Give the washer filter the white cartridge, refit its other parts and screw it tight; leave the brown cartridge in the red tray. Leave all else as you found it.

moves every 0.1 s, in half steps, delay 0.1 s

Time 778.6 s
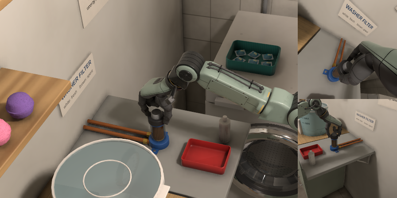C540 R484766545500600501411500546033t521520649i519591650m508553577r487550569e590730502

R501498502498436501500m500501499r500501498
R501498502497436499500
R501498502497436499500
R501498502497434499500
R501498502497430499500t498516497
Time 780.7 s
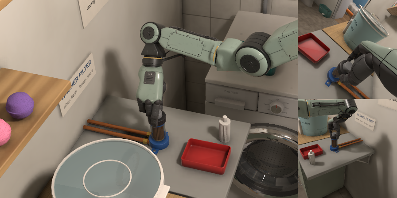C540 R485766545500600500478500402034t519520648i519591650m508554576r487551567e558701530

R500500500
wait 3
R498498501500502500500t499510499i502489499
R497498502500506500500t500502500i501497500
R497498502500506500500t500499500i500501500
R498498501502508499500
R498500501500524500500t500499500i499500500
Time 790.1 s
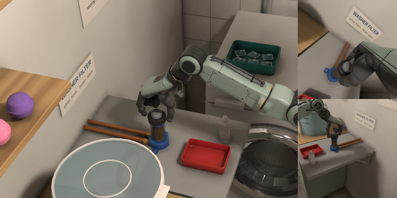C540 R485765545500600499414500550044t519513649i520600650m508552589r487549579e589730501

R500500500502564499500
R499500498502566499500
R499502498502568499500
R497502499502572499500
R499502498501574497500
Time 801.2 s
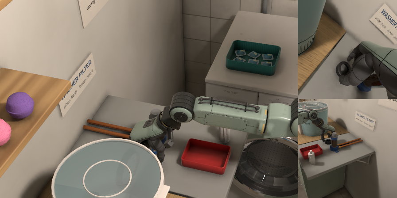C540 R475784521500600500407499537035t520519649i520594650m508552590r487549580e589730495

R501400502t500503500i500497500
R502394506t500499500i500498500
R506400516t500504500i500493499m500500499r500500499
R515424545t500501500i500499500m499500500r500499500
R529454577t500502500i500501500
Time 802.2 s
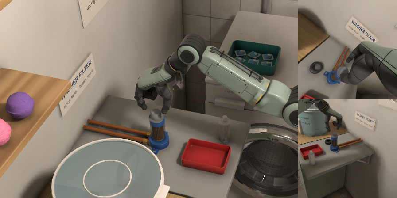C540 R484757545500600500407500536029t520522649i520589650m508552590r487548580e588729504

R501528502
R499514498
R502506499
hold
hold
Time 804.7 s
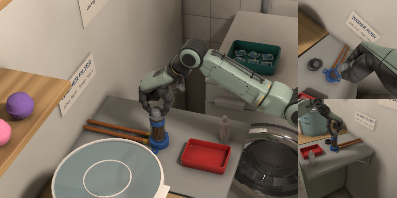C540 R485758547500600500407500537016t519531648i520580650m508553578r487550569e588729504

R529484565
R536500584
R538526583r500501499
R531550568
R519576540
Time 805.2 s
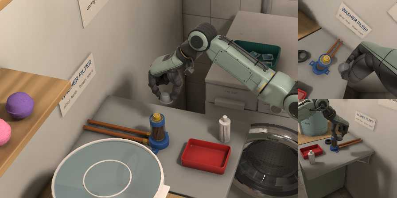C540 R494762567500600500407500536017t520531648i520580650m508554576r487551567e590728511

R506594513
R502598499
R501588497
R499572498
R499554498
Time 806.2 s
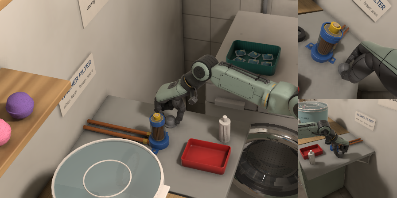C540 R495791568500600500407500537017t520531648i520580650m508554576r487551567e593729510

hold
Rt500508499i501492498
Rt500503500i500497500
Rt500499500i500501500
hold
Rt500499500i500501500
Rt500499500i500501500
Rt500497500i499503500
Rt500494500i499507500m500499504r500499504
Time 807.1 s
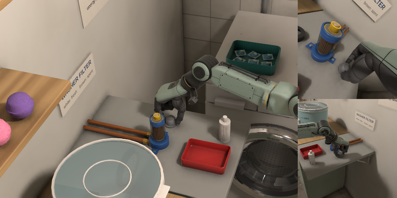C540 R495791568500600500407500537020t519528649i520582650m508554576r487551567e593729510

Rt500493500i499508500m500498508r500498506
Rt500496500m500498509r500499507
Rm500500508r500499507
Rm500501506r500499506
Ri501500500m500500503
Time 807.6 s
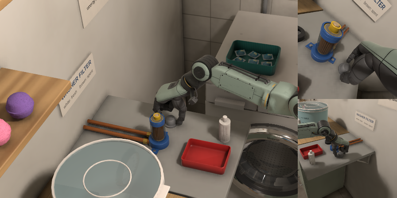C540 R495791568500600500407500537030t519522649i519590650m508552587r487549576e593729510

Rm500501502r500499502
Rr500500501
Rr500500501
hold
R500498500t501502500i500497500
R500490500t501505500i500494500
R500476500t500505500i500494500
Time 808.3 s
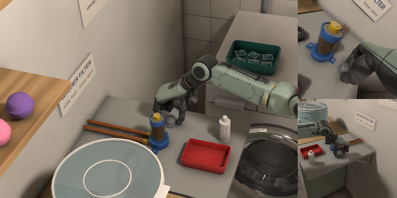C540 R495791568500600500407500537029t519523649i520589650m508553589r487548580e593729510

R500458500t500505500i500495500
R500442500t500504500
R500422500t500501500i500496499
R499408498t500505499i501493498m500500498r500500498
R497404492t500502500i500500499m499500500r499500500
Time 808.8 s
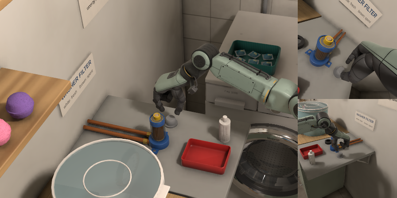C540 R495775568499600501407499537019t520529649i520581650m508553589r487548580e593729510

R492410481t500501500i500502500r500500501
R477434455r500500501
R465460429499500498500
R461484416
R462498417
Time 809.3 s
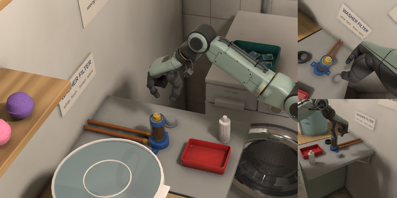C540 R489757557500600500407500537018t520530649i521582649m507553589r487548580e588728507

R475520440
R487534470
R496534491
R499524498
hold
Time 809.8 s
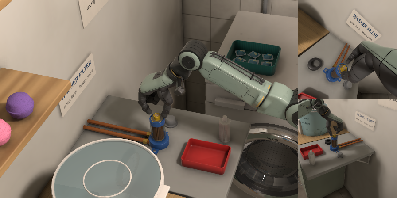C540 R484763546500600500407500537018t520530649i521582649m507553589r487549580e589729503

hold
R500500500
hold
Rt500502500
R500500500t500505500i500498501
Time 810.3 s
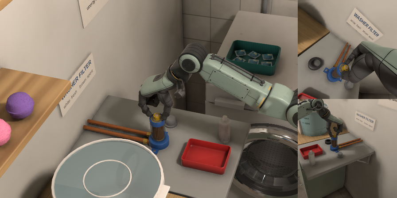C540 R484764545500600500407500537018t520530649i521582649m507553589r487549580e589729503

hold
Rt500504500i500496500
Rt500504500i500494500
Ri500494500
Rt499504500i500495500
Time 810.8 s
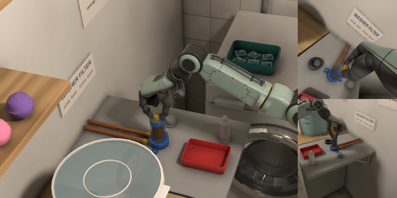C540 R484764545500600500407500537009t520537649i521578651m507553589r487549580e589729503

Rt500499500i501493500
Rt500501500i501497500
Rt501505499i501494498r500500499
Rt501510497i501492497m501500496r500500497
Rt501512497i501490497r500500496
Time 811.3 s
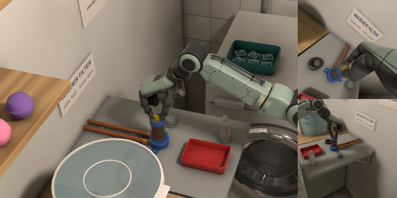C540 R484764545500600500407500537007t520536649i521573650m507553589r487549579e589729503

Rm500500496
Rt501508498i501494498m500500496r500500497
Rt501505499i501496499m500500496r500500497
Rm500500496r500500497
Ri500495499r500501497
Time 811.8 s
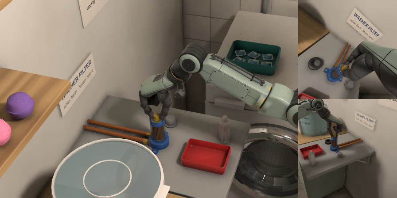C540 R484764545500600500407500537007t520538649i521574650m508553582r487549574e589729503

hold
hold
hold
hold
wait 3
R500490500
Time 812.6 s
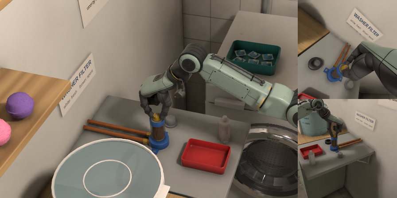C540 R484764545500600500407500537007t520537649i521574651m508553580r487550571e589729503

R498478501
R495466511
R492462524
R482474553
R475494579
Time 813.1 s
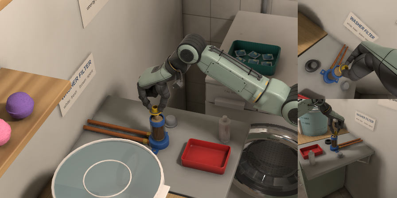C540 R482757551500600500407500537007t520537649i521574651m508553580r487550571e585727507

R470504592
R469510590t501507498i501494498m500500499r500501500
R477534573t501508498i501493498m500500498r500501499
R485564550t501509498i501492498m500501497r500501498
R492584524t501509497i501491497r500501497
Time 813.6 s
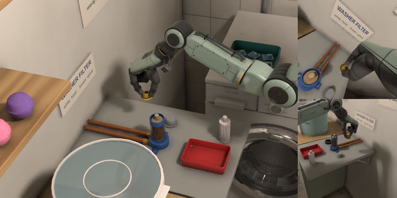C540 R476765572501600499407501537007t520538649i521574650m508553578r486551570e576719519

R498592508t501510497i502490497m500501498
R502592499
R501584497m500500499
R501564497i501490497m500500499
R501546497
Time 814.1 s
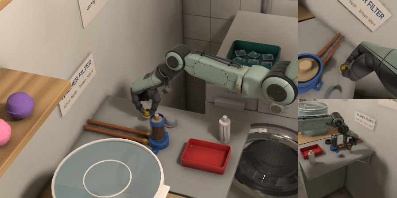C540 R475787574501600500407501537007t520538648i522573650m508554576r486551568e576719519

R501532497
R501520497t501507498i501493498
R502510499t501504499i501496499m500499501r500500501
Rm500499503r500499502
Ri500496499
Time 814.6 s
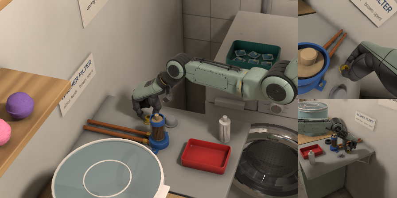C540 R475791573500600500407500537007t520537648i521574650m508553577r487551569e575719519

Rm500500503r500499502
Rt500504499i500497499m500500501
Rt500501500i500499500m500500499r500501500
Rt500499500i501500500r500501499
Ri500501500
Rt500499500i500501500
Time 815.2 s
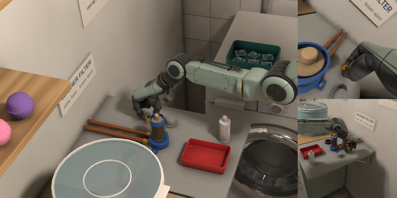C540 R475792573500600500407500537009t520536649i521575650m508553578r487551570e575719519

Rt500499500
Rt500497500i500503500
Rt500493500i499507500m500500502r500499503
Rt500495500m500498505r500498506
Rm500497506r500499506
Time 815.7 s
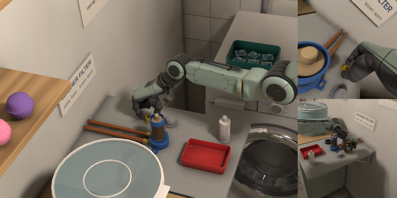C540 R475792573500600500407500537017t520530649i520581650m508553580r487550573e575719519

Rm500498505r500499506
Rm500500503r500499504
Rm500500503r500499503
Rm500500503
Rm500501502
Rm500501502
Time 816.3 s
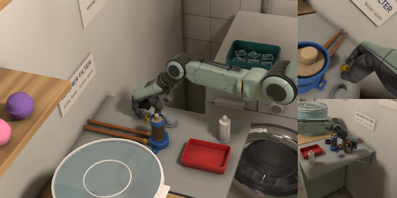C540 R475792573500600500407500537018t520530648i520583651m508551588r487548579e575719519

hold
R500498500t500501500i500496499m499501502
R500488500t499504500i500494499
R500474500i500495500
R500452500t500504500
R500434500i500498500m500501500
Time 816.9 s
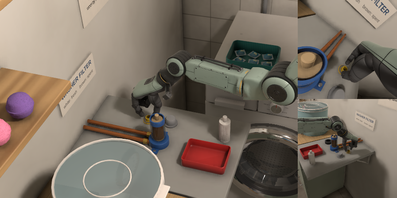C540 R475786573500600500407500537012t519534648i520578650m508552589r487548579e576719519

R498414501t501500500i500499500
R499402498t500501500
R503400486
R509408470
R519438442
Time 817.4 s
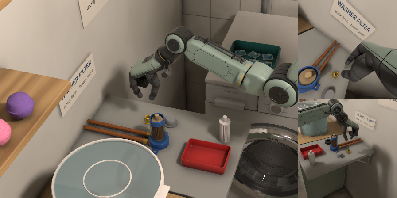C540 R476761570499600501407499537010t519535648i521577650m508553589r487548580e577720517

R527470415
R531492402
R529502406
R521520431
R514534460
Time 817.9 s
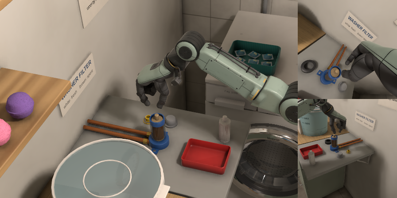C540 R484758548500600501407499537010t519535648i521577650m508553589r487548580e587728505

R506536484
R501528494
R499514498
R500504500
hold
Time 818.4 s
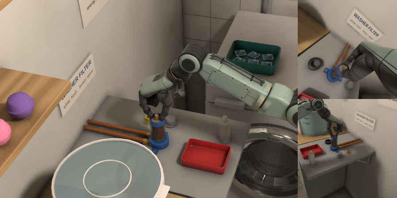C540 R484764545500600500407500537010t519535648i521577650m508553589r487548580e589729503

hold
Rt500503500i500496500
Rt500504500i501494500
Rt500504500i501494500
Rt500504500i501494500
Rt500504500i501494500
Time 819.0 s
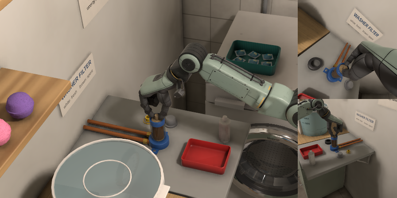C540 R484764546500600500407500537004t520539649i521571651m508553589r487548580e589729503

Rt500499500i500497500
Rt501514495i502484494m500500498r500500499
Rt503530488i505470486m500500496r500500496
Rt505540481i508461478
Rm500500496r500500496
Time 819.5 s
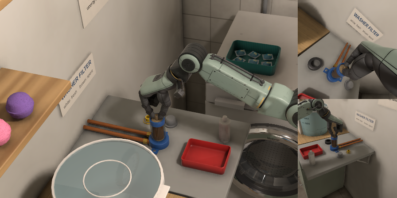C540 R484764546500600500407500537000t520541648i522568650m508553586r487548577e589729503

Rt505540481i507461478m500500496r500500497
Rr500500497
Ri508461478m500500496r500501497
hold
Rm501500496r500501497
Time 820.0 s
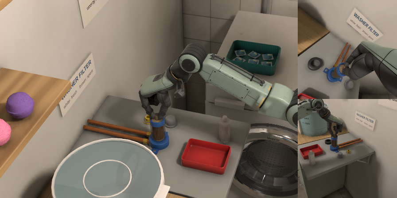C540 R484764546500600500407500537000t520542648i522567650m508553581r487549572e589729503

R502494499
R502486499m500500497r500501497
R500472500
R500454500
R500438500t506540481m500501499r500502499
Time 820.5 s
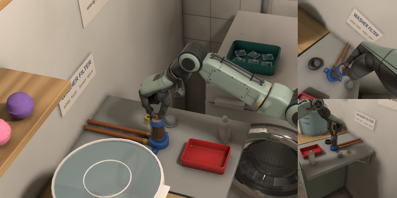C540 R484761545500600500407500537000t519542648i522567650m508553577r487550568e588729503

R500428500
R500416500
R500416500
R514430493
R541450478
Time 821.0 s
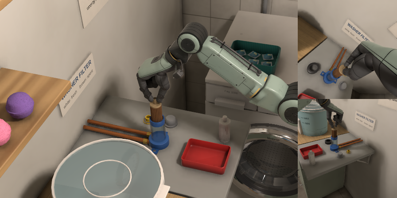C540 R484743545500600500407500537000t518542648i522567650m508554576r487552567e583726506

R567472460
R587498450t510539481
R593516445
R595520444
R590528447
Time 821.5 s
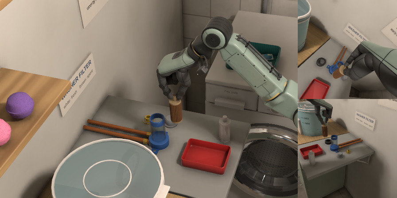C540 R504739534499600501407498537000t516543648i522567650m508554576r487552567e601733497

R583546452
R565564464t512539481
R537572480
R516566492
R503548498
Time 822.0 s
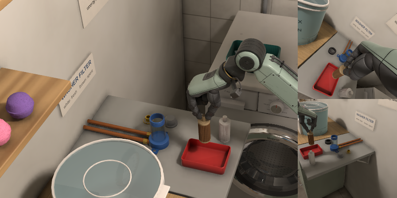C540 R521753524500600500407500537000t517543648i522567650m508554576r487552567e622736487

R500526500
R502510499
hold
hold
hold
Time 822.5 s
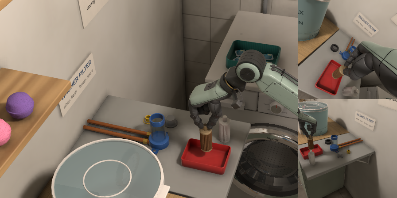C540 R521758524500600500407500537000t517543648i522567650m508554576r487552567e623736487

R498512501498500501500t512534485i507467483
R497526502496500501500t512527490i505474488
R497538502494500502500t511523492i504478491
R497544502495500503500t507520493i503481492
R499538503t503518494i503483493
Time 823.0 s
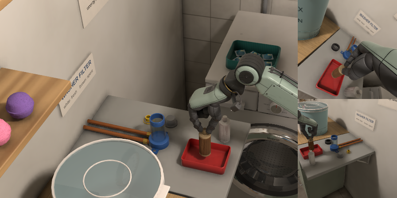C540 R521765524499600497407500537000t525541648i522568650m508554576r487552567e625736486

R500524500t499516495i503484494
R500512500t498514496i502484495
Ri502485495
Rt498513496i502486495
Rt498513496
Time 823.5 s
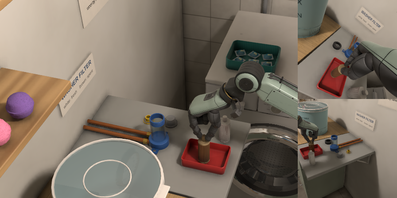C540 R521769524498600496407500537001t525542648i521568651m508554576r487552567e626736485

R498500501
Rt497512496
hold
hold
R500500500
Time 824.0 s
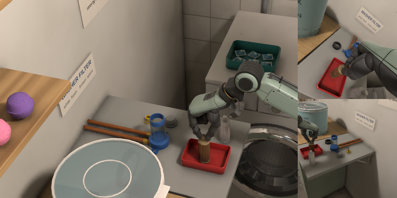C540 R520769524498600496407500537001t522541648i522569650m508554576r487552567e626736486

hold
hold
hold
hold
R502502499500504500500t500506499i501493498
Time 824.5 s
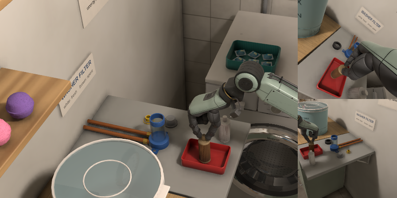C540 R520769524498600496407500537001t522541648i522569650m508554576r487552567e626736486

R502504499498506501500t500499500i500501500
R502502499500504500500
R501502502500504500500i500501500
R500500500t500499500i500501500
R500496500i500501500
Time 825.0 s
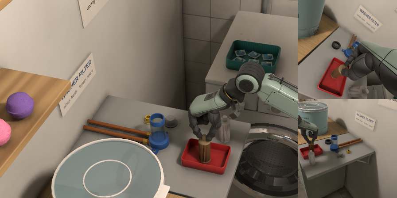C540 R521769524498600496409500541004t522539649i521571651m508554576r487552567e627736485

R500486500500498500500t500495500i499506500m500500501r500499501
R502476503500496500500t499492500i499509499m500498505r500498506
R513472516502494499500m500496507r500497508
R527472533502494499500t498497500m500500506r500497508
R544482552502496499500t499500500m500500504r500499506
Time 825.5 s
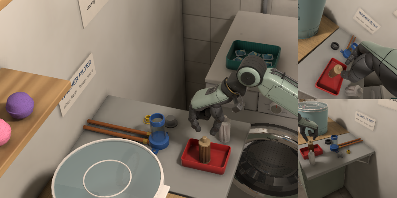C540 R524763528498600497407500537015t521531649i521580650m508551582r487549575e626736486

R559494567503500498500t499501500m500500503r500500504
R559502564505500497500m500500503
R548502554m500500503
R533500538m500500503r500500501
R521500524503502498500m500500503
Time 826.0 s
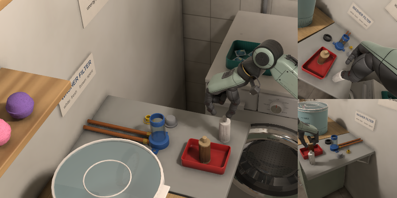C540 R537763543499600499407500536014t520532649i521580650m508552587r487549579e627736483

R511500512
R502500503m500501502
hold
hold
R501508502
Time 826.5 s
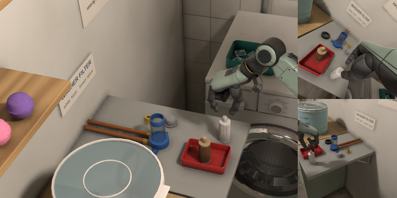C540 R538763545500600500407500537015t520532649i521580650m508552590r487549580e627736483

R503516501
R503526501
R503530501
R502526499
R500518500
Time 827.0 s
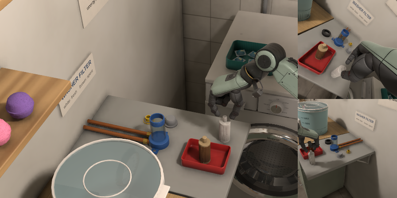C540 R539769545500600500407500537015t520532649i521580650m508552590r487549580e629736482

R500510500
hold
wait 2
Rt500503500i500498500
Rt500505500i500496500
hold
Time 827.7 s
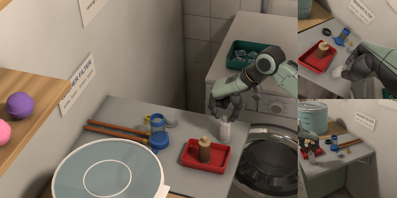C540 R539770545500600500407500537011t520535649i521578650m508552590r487549580e629736481

Rt499504500i500496500
Rt499504500i500496500
Rt500504500
Rt500504500i500496500
Rt500504500i500496500
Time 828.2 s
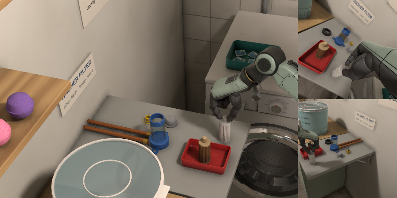C540 R539770545500600500407500537003t519541649i521573650m508552590r487549580e629736481

Rt500504500i500496500
Rt500502499i500498499
Rt501506498i501495498m500500498r500500498
Rt501509497i501491497m500499496r500500496
Rt501510497
